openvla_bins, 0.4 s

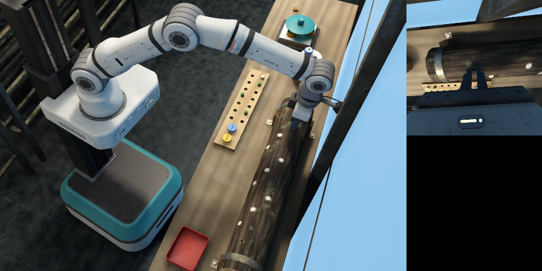R 280 -38 1246, -10 52 85, -37 77 -52, 11. Base. Camera 1161, 0 -56 -83

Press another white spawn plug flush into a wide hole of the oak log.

128 129 130 128 128 128 0 128 128 128
